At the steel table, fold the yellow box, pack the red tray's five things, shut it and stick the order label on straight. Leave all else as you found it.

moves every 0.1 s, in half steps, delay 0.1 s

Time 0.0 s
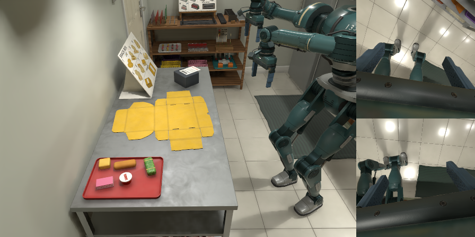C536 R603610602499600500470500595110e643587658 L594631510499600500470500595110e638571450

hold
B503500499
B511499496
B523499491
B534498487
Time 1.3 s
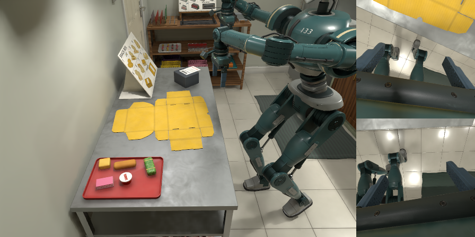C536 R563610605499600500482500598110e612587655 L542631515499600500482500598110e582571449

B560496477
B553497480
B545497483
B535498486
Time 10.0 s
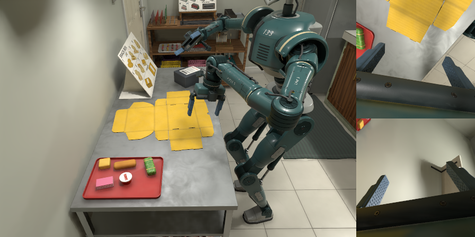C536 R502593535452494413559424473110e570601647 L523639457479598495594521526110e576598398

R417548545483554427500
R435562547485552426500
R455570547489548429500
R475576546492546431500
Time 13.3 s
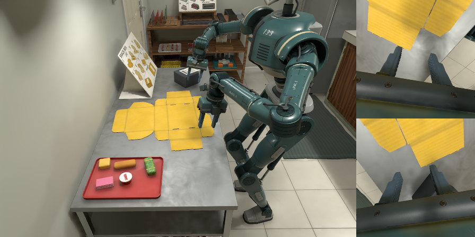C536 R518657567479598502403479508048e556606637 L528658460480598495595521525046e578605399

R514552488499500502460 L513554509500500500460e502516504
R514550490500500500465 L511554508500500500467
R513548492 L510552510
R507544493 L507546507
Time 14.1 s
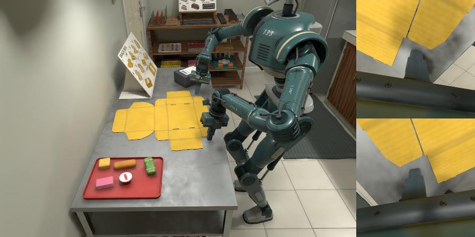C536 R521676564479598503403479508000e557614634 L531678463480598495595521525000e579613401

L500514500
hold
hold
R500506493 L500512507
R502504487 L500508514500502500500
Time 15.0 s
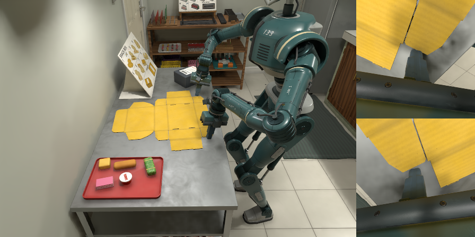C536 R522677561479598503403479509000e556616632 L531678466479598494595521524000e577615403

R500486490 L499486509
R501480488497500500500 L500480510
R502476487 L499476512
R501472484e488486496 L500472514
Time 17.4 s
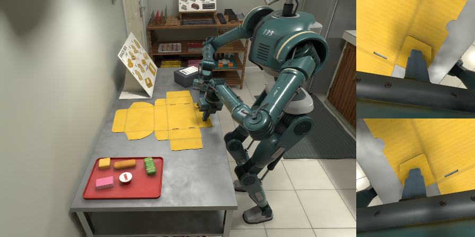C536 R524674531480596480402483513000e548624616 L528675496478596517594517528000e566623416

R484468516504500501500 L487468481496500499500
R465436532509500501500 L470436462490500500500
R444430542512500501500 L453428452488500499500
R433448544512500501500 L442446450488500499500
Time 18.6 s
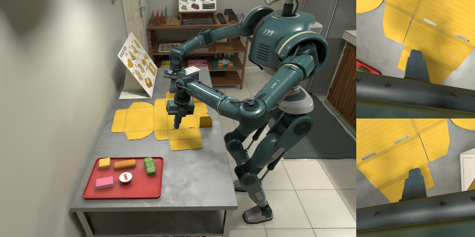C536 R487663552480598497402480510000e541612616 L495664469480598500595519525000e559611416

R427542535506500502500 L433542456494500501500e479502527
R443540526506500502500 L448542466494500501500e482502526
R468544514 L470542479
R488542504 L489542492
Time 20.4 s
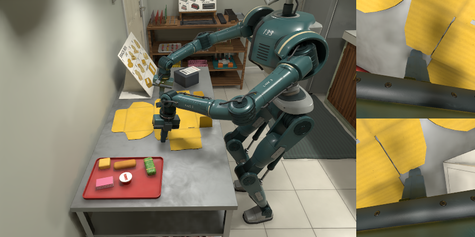C536 R470676557479598504403479509000e537614606 L479677462480598494595521524000e553614425

R503476485 L499476512
R503470482 L499472516
R503464475 L498466523
R501460467 L497460532
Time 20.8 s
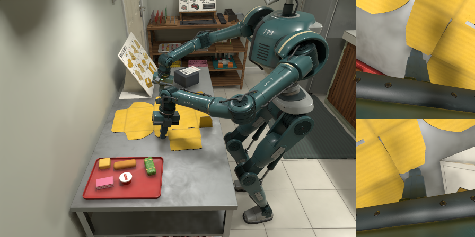C536 R470671556479598504403478509000e536612607 L479672462480598493595521524000e553612425

R504460456 L496458544
R505464445 L495464553
R504474435 L494474561
R506488429 L495488567
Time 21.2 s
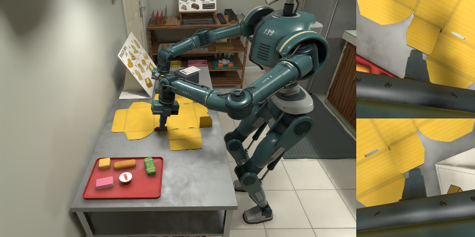C536 R470662549478598504403478509000e534609604 L478662470479598493595522524000e550609427

R506506429494500498500 L494504569506500499500
R505522433490500498500 L493518566510500500500
R504540442487500498500 L494534557516500499500e494518525
R504552452485502497500 L496548548517500500500e499522519
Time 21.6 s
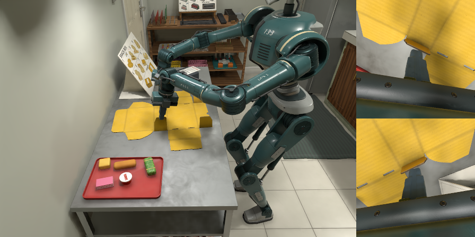C536 R472660535478598497403479509000e532609595 L477662483479598499595521525000e546609435

R504554463482502497500 L496542541519500501500
R503542471480500498500 L499542529519500501500
R504542481481500499500 L500542517518500503500
R502540487486500500500 L499540512513500502500
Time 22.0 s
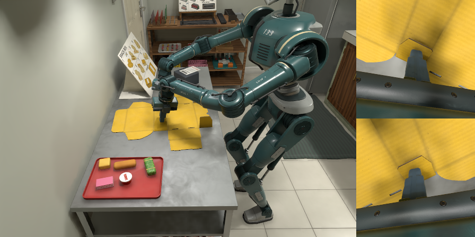C536 R472669528480597487402482512000e533615592 L477670490479597510594518527000e547614438

R501526496491500499500 L499524504509500501500
hold
R500506500500500500500
hold
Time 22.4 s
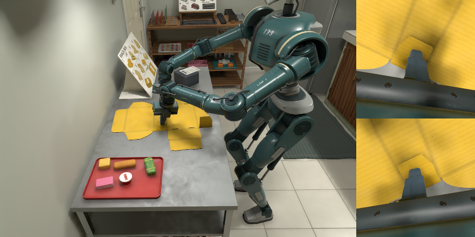C536 R472674527481596480402483513000e535618593 L477675492477596517594517528000e549618437

R500498503 L500496497498500499500
R500464517504500501500e491478516 L501462481494500498500
R498428535512500501500e488458528 L502426465491500499500
R500412546513500502500 L508412457488500499500
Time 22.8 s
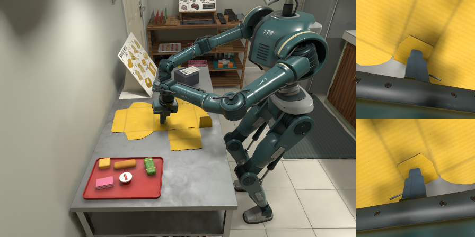C536 R472670529480596482402482513000e534617594 L477670489478597514594517528000e548616436

R505426542513502499514 L518426464488496499500
R502452533508514496507 L537450489494486498500
R497476518505526493506 L558472518501476496500
R494492508500532493500 L573488542506468495500e510508490
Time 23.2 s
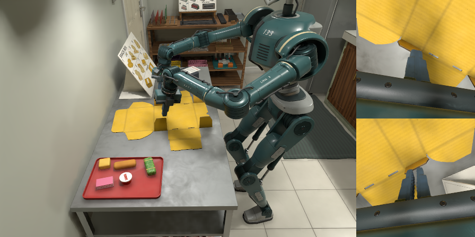C536 R472656537481598490403483518004e533609600 L483656485478597508593518533000e549610430

R493498503499536492508 L578492552509464494500e509512494
R493500503497538491500 L580494556511462495500e507518500
R493500500497538491505 L580496556511462495500e505522506
R492500501497538491500 L579498558512462494500
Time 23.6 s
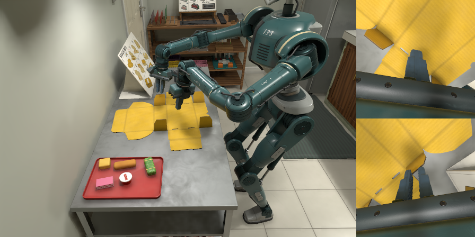C536 R471656538484599493409488540013e532608597 L497655494479597508583514554000e551612428

R493500503499538492505 L578500559513462495500
R493500503499538492500 L574504559512462496500
R493500503497538491504 L571508562512464496500
R492500501497538491500 L567514564513464495500
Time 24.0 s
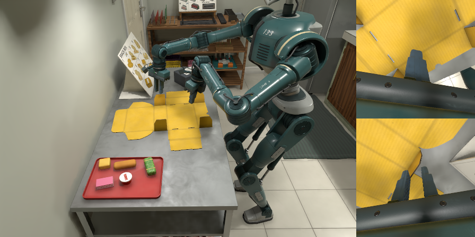C536 R470656538490599495425496566026e531608593 L515655507478597511563505578000e551618432

R492500501499538492505 L563520566515464496500
R492500501499538492500 L560524568515462496500
R493500500497538491504 L558526570515464496500
R493500503497538491500 L557530572516464499500
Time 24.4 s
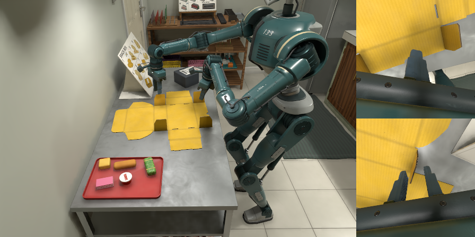C536 R468656538496600494446502584035e530608589 L528659522477596515540495591000e552627441

R493500503499538492505 L556532573516464499500
R493498503499538492500 L556532573516464499500
R492498501497538491504 L550530569516466499500
R493500500497538491500 L531518543510478500500
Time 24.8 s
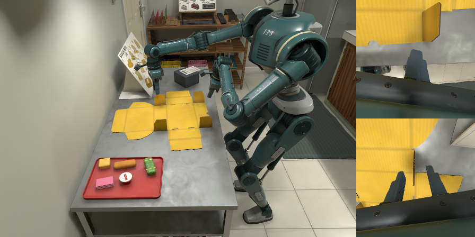C536 R467656539501600493472507596044e529607585 L539666537474594519515484598000e557637453

R494502501499534492500 L511506515
R497500500499522494500
R497500500
L500500500
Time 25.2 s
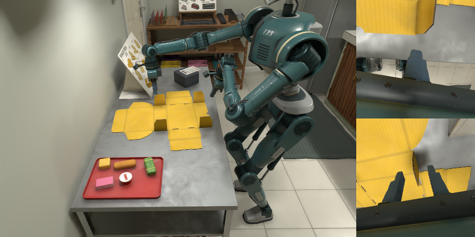C536 R466656539504599490492510599045e529606582 L542667540472594520509481598000e559640458

hold
R500506500499500502493 L497506500
R500534497 L487528498
R499564494500500500485e503516485 L477550498e506504485
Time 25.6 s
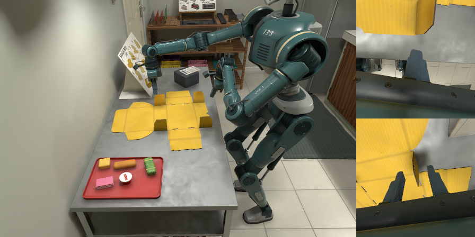C536 R466657539504599490492510599039e529606582 L542668541472594521509481598000e559640458

R500574493 L480548498e505502486
R500566493500500500491 L487532498
R503552495 L496514499
R503536495
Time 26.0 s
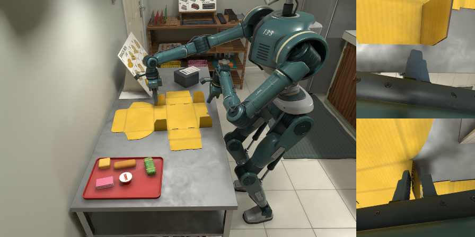C536 R465671538504599490492510599020e530610578 L538677540472594520509481598000e560641456

R501518498
L500500500
hold
R500498500500500500480
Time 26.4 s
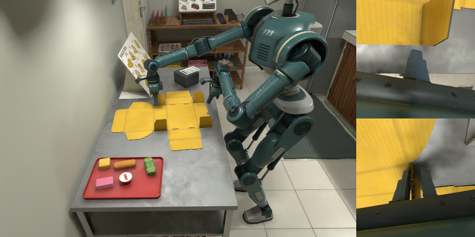C536 R466674537504599490492510599020e531612576 L538677540472594521509481598000e561641456

hold
hold
hold
hold
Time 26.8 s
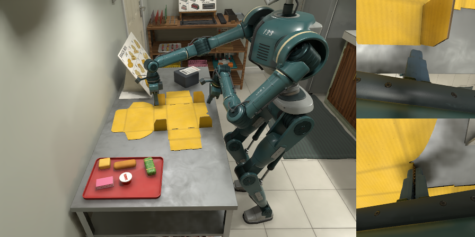C536 R466674537504599490492510599003e531612576 L538677540472594521509481598000e561641456

hold
R500490500
R498482499501500498506
R497476500
R500476500500500497500
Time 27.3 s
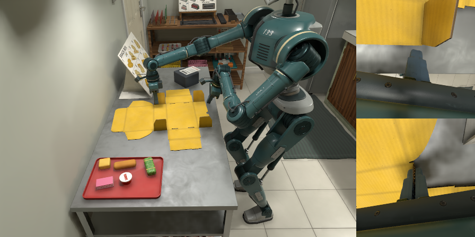C536 R466672537505599491492510599003e530611576 L538677540472594521509481598000e561641456

R503482500 L493500500
R504492501500500500500 L484500499
R506498502501500506500 L480500498
R506496502499500512500 L481500499
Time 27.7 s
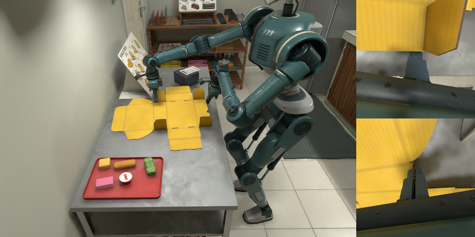C536 R466669537505599490492510599003e530610578 L536677540472594521509481598000e560641456

R509492501498500520500
R514492500497500529500
R517492500497498532500
R517492500497498532500
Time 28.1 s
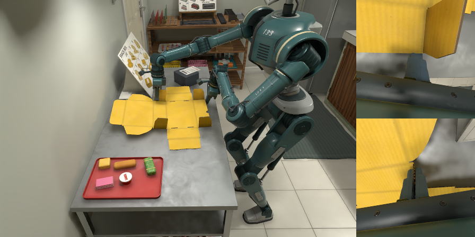C536 R466667538485598489491510599003e533614590 L535677540474594521509481598000e560641456

R516494499497500532500
R517494497497500532500e524514553
R521494498498498528500
R527496499499496519500
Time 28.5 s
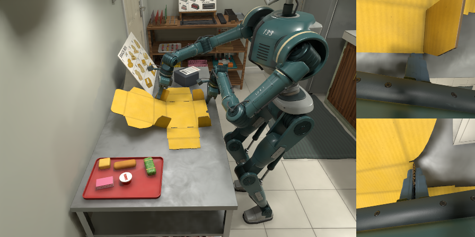C536 R468664538461591487488508599003e537618602 L535677540474594521509481598000e560641456

R536500501500494507500
R543506501500490500500
R549512503498480496500
R551518507498472496500
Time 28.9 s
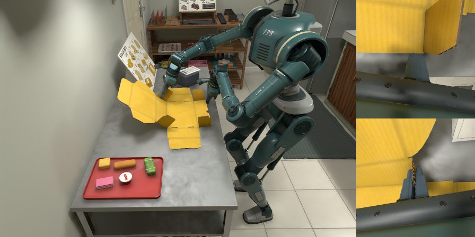C536 R473663539454587485482508598002e541620609 L535677540474594521510481598000e560641456

R555524509502466494500
R552528509506464495500 L485496497
R546534510515464496500 L482494497504498505500
R541536511519468497506 L478490497505498506500
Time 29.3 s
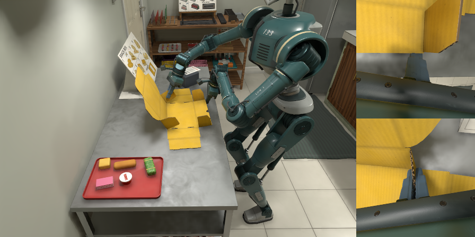C536 R481667541457587476461506592004e546621617 L535677540474594521510481598000e560641456

R528526509516480499506 L473486496507498507500
L469480495508498506500
L468478497513498502500
L467478499516500499500
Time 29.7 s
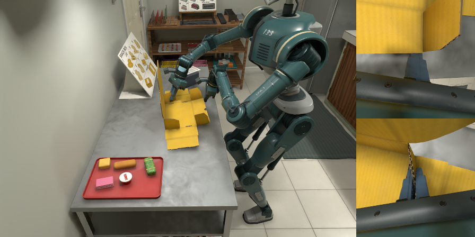C536 R484670543458588479452498588004e547621619 L532674540472592526510475596000e560640454

L464478499518502495500
L460476499520504492500
L460478499521504488500
R511502495499496494506 L461480497520506485500
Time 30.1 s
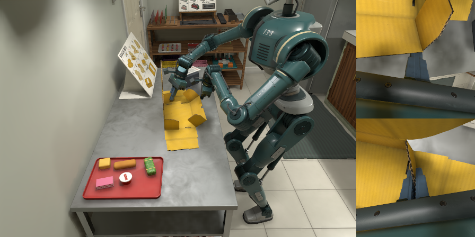C536 R484671543458589479452498588004e547621619 L527669541479590539511462592000e560639450

L463484496519510484500
L465490498516510484500
L467494499513508485500
L471498499509508487500
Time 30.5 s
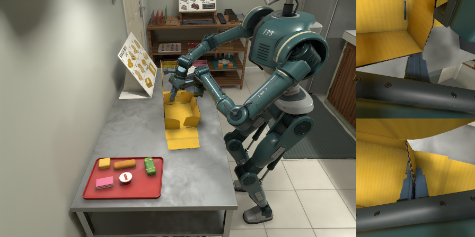C536 R485671542460589479452499588003e547621619 L521666541493585552511449585000e559637448

L481500499
L493502500502502497500
R505500496500498500500
hold
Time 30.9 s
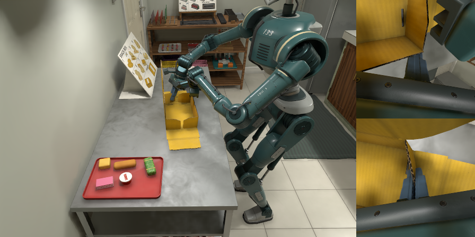C536 R485671542460589479452499587003e547621619 L518665541500584555511446583000e557636448

R504500498
R504502498499498502509
R504506498494496508500
R503510500490496515500
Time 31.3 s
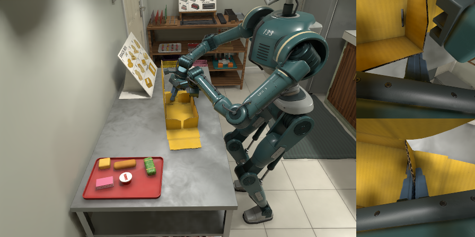C536 R485671542459589479451499587003e547621619 L518665541500584555511446583000e557636448

R504514501487496518500
R503514500487496518500
R503518500487496518500
R503520500490496515500
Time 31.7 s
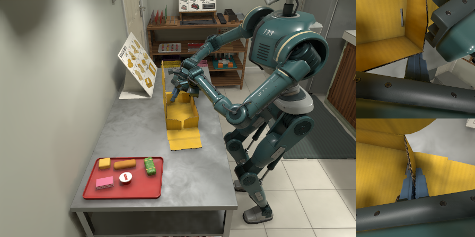C536 R485673542448580470449499586003e552623623 L518665541499584555511446583000e557636448

R503520500493496510500
R503520500
R503522502
R503522502
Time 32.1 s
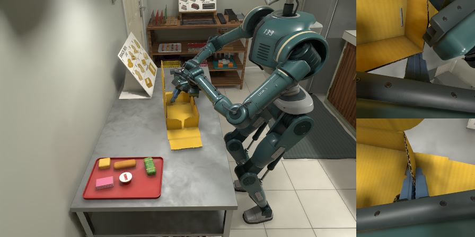C536 R485673542445576466449501586003e555625625 L518665541499584555511446583000e557636449

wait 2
R503522502502498504490 L490502498498498499500
L484502499498496499500
L480502501499494502500
L480502501499494502500
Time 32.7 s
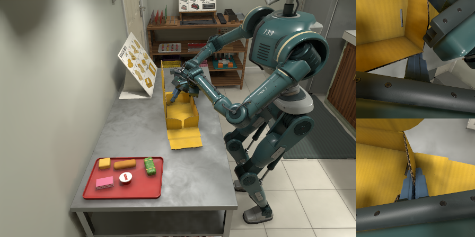C536 R485673542445576465448501586003e555625625 L518665541499584554510446583000e557636449

L484502501
L491502499
L511494491
L530484477500496500500e512500465
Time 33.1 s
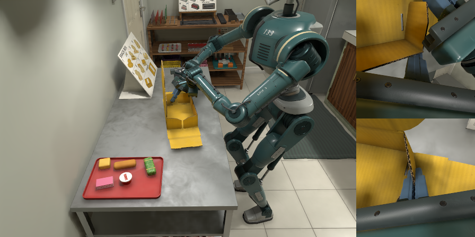C536 R485673542444575465448501586002e556625625 L516665541498584554508446584000e557636449

L534478451499492502500
L520476426496488502500
L505476409496484502500
L501476401497482500500
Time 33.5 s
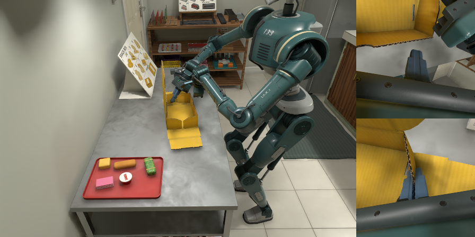C536 R485673542444575466448500586002e556625625 L521661531494585553505447585000e560636439

L496480397496482499500
L492482397496486499500
R504522501500500500500 L488486399497490500500
R504522501496500499500 L483490398497492500500
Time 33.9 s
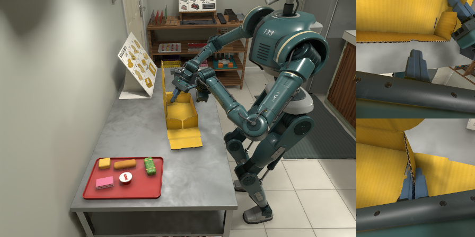C536 R485673542444575466448500585002e556625625 L521656510487586550494449586000e568632423

R504522501493500500500 L478494399
R504522501493500500500 L475496400500496500500
R504522501493500500500 L473500398500498500500
R504522501493500500500 L474500397
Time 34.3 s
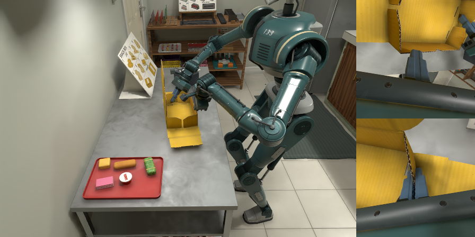C536 R485673542444574463448504585002e556625626 L517654489484586548491450586000e577626410

R504524501491498499500 L472500397
R504524501493498500500e507502507 L472500397
R504524501496500499500 L472504400
L471508402
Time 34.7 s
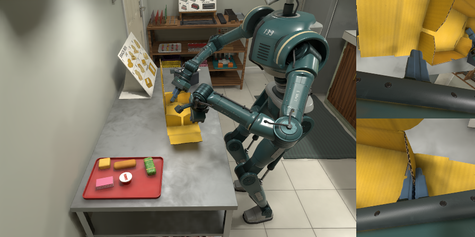C536 R485673543444572459448508585002e557624628 L512654467484586548491450586000e584621403

L472518407
L474530418
L478548441
L481564467e497510508
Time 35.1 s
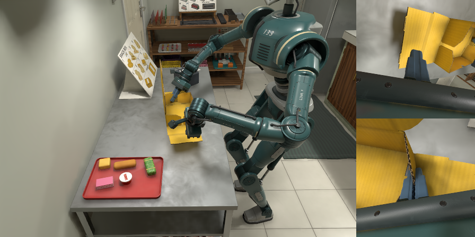C536 R485673543444572459448509585002e557624628 L507657448484586549491450586000e587618400

L486582495
L491584513
L497558515
L498522506
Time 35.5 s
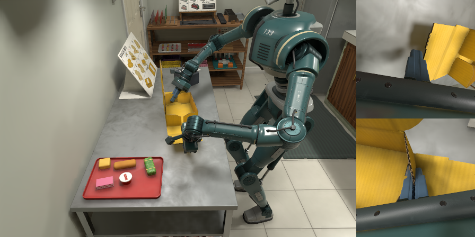C536 R485673543444572459448509585002e557624628 L504672445485586549491450586000e586623403

hold
hold
L496498512
L496496524
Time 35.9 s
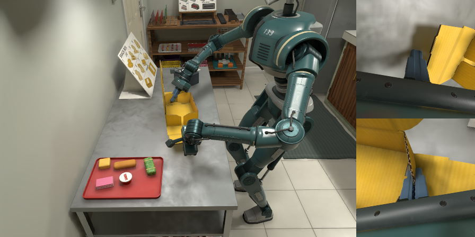C536 R485673543444572459448509585002e557624628 L504675446484586548491450586000e586624404

R506524499503498500500 L495488528499498502500
R506524499504498501500 L496478524499496504500
R506522499507498500500 L494464530504496508500
R506522499508498499500 L495458538506496509514
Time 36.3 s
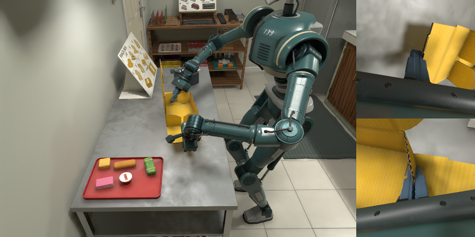C536 R485673542444572460448507585002e557624628 L503672449482586547490451586000e586623404

R506522499508498499500 L496454541506496509507
R504522501508498499500 L496450541505496511517
R504522501508498499500 L494450544505494511500
R504522501510500500500 L494452547505494511524
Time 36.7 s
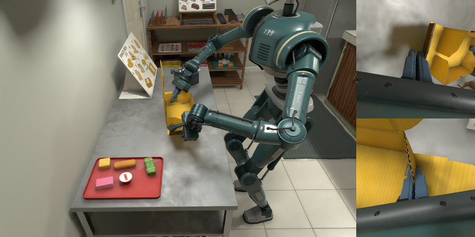C536 R485673542443574463448503585002e556624627 L502662456474583549491447584007e587622402

L493460559505494511500
L492468560503494509518
L493478563503494509500
L493490563503494509514
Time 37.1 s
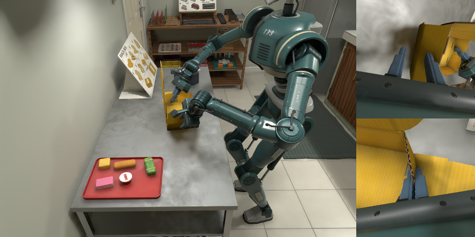C536 R485673542443574465448501585002e556624626 L501654467466580550491444583040e585623404

L494502561501494508500
L494512557500494510509
L494518547498494510500
L495520538495492511500
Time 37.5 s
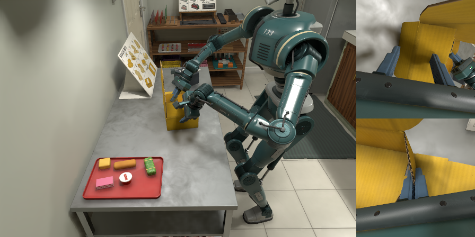C536 R485673542443574465448501585002e556624626 L500653480458577549491443582060e582627408

L497522529490492510500
L497524522486494510500
L499524516478496507500
L499524512475496504494
